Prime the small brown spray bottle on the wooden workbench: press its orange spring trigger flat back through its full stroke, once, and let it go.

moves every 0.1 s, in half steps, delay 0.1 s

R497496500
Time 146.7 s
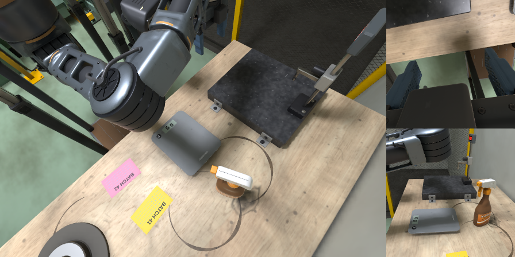C565 R507599373500600500431500427094e467561295

R499498489494504501500e492484497
R502500471489510501500e482458497
R505502448480516503500e476450495
R507504432475520503500e480460497
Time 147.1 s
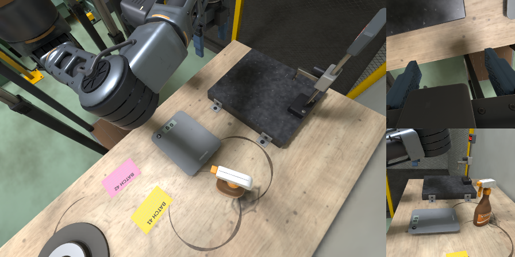C565 R507599369499600494428495431094e466556295

R507504425472522501500
R507504425470522500500
R509504423468522498500
R509504423468522498500
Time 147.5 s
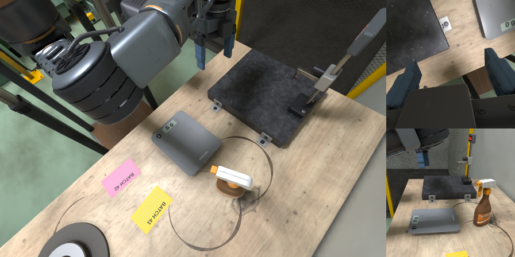C565 R509601353495596474418482446094e462549294

R509502423468522496500
R507502425468522496500
R507502425468522496500
R509502426468520493500
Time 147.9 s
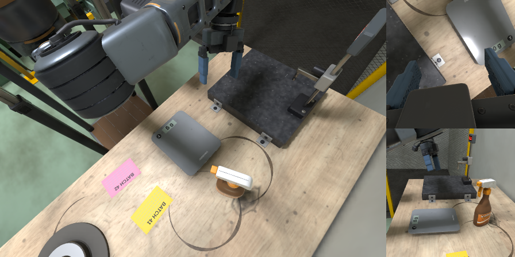C565 R512602336491588454410473466094e460545294

R509502426468518493500
R509502426467518490500
R509502426467518490500
R508500428467518490500
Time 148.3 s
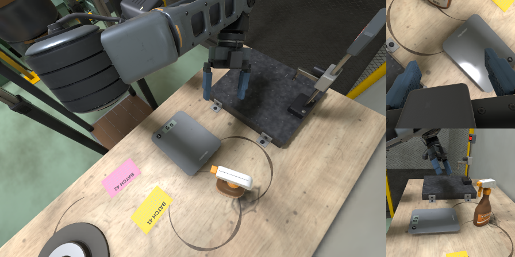C565 R514603320488576436405473486094e459542295

R508500428467516487500
R508498428467514487500
R509500426467514487500
R509500429468512486500
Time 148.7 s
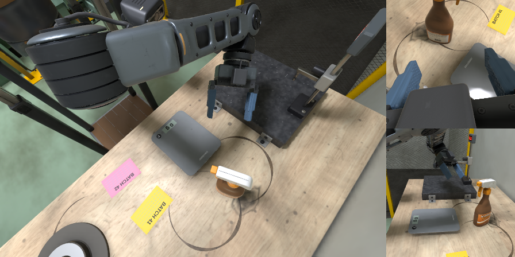C565 R516604304485559421402480504094e459542296

R509500429467510484500
R508498430467510484500
R508500438471508485500e508504506
R506500449477506487500e508504506
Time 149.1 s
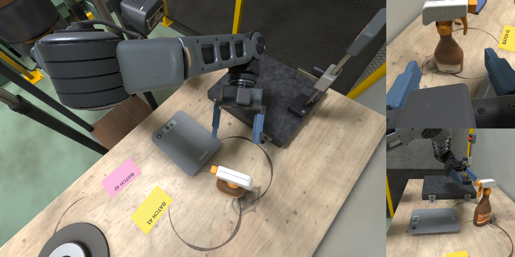C565 R519605288483540410401493516094e460543296

R504498468483504492500e506504505
R500498487
hold
hold
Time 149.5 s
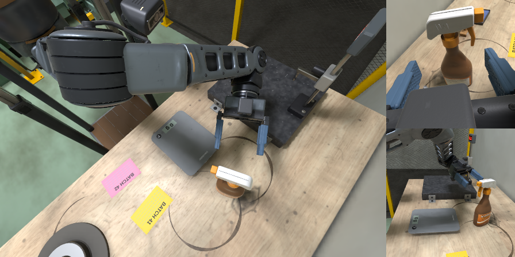C565 R520605283482532407402500518094e462544297

R497496500
hold
hold
R496494502
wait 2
R497496500
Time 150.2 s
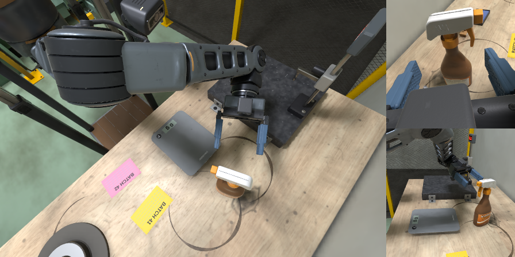C565 R519604283483532407402500518094e461544297

hold
R496498499
R492506491497502500500
R486514479494506501500
R481520465493508500500e502512494
R479522456492510501500e500512493
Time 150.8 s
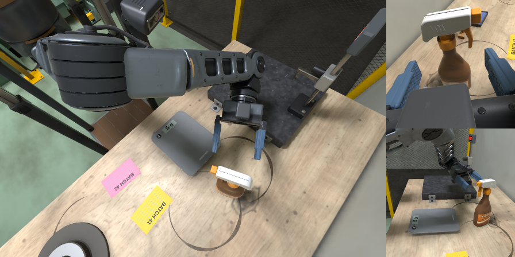C565 R518607280480530407402500521094e461545296

R479518449492508501500
R480514447494506501500
R482510451
R485508458
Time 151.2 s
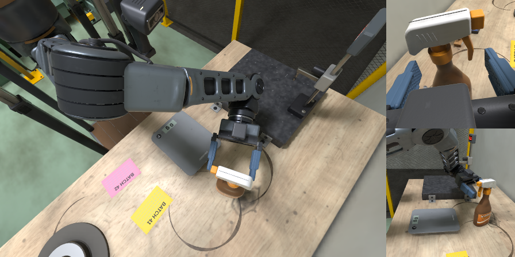C565 R514611268474525407404500527094e460547294

R487502465
R491496475
R494494488
hold
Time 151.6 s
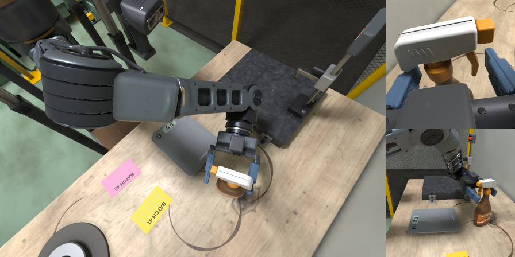C565 R512612262474525407404500527094e457547291

R497496500
hold
R497496500500500500460
R499496502500500500460
R499496502500500500460
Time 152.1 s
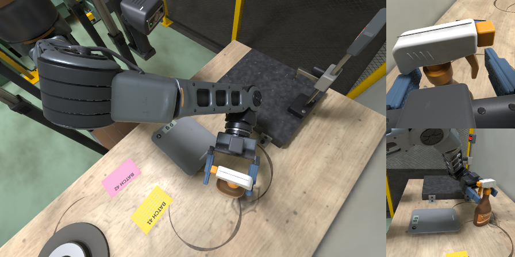C565 R512612261474525407404500527094e457547290

R499496502500500500460
R497496500500500500460
R497496500500500500465
hold
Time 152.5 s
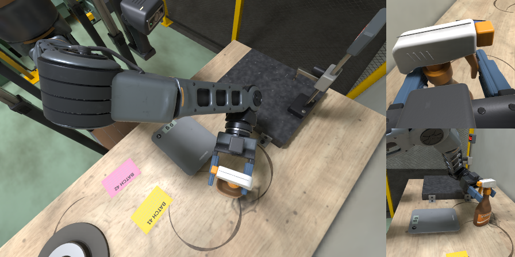C565 R512612261474525407404500527067e457547290

hold
R499496502500500500500
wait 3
R497496500500500500537
hold
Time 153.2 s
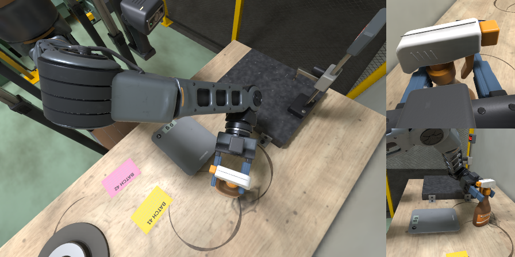C565 R512612261474525407404500527057e457547290

hold
hold
hold
hold
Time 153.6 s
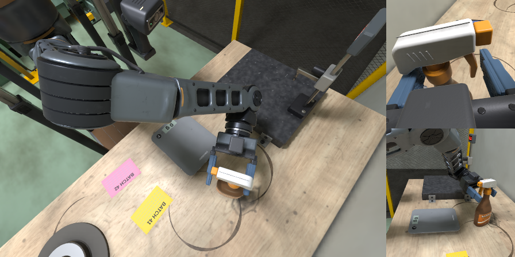C565 R512612261474525407404500527085e457547290

hold
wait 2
R496498502
R495500504
R493502502
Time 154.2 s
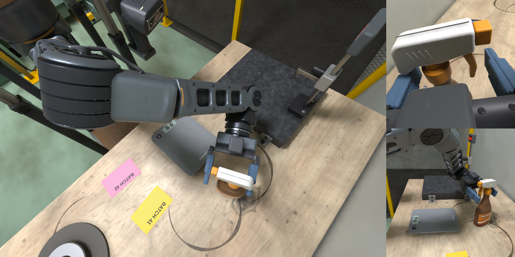C565 R511612261474525407404500527094e457547290

R492504501
R493502502
R496498505
R502492517
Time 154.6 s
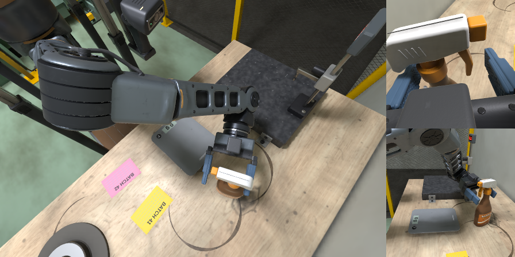C565 R510613262474525407404500527094e457548290

R507486533
R516482555503498500500
R521478571504496498500
R527476579505492496500
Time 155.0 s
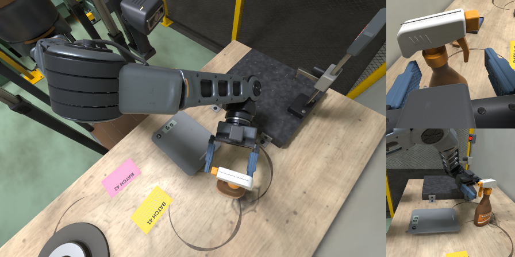C565 R513611270475527407403500525094e459547293

R527478579507490498500
R526480571506492499500
R523484558506494499500
R515490537
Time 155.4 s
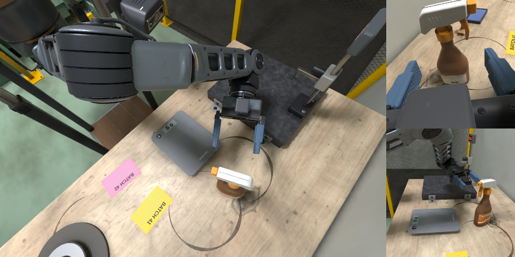C565 R519607286482531407402500519094e464544299

hold
hold
hold
hold
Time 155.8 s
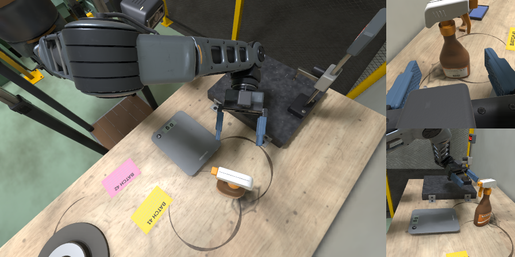C565 R521607289483532407402500518094e465544301

hold
hold
hold
hold
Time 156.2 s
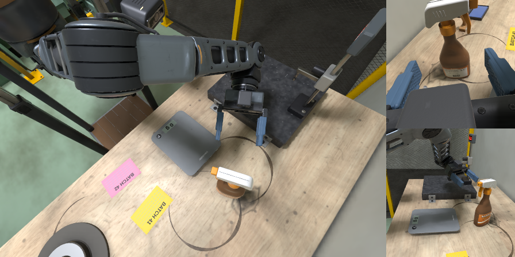C565 R521607289483532407402500519094e465544301

hold
hold
hold
hold
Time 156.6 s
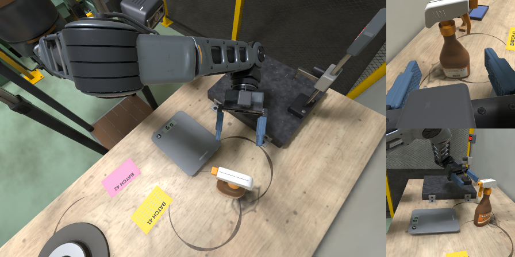C565 R521607289483532407402500519094e465544301

done
